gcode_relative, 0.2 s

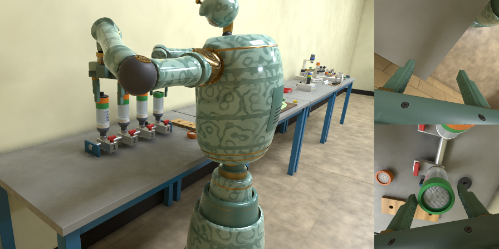R 504 -175 221, 0 0 -100, 96 27 0, 70. L 323 404 317, 0 0 -100, -98 -21 0, 74. Base. Camera -330 1117 542, 43 -85 -30, -88 -47 5

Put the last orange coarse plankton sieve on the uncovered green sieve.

T1 G91 G1 X-1.6 Y-0.7 Z17.5
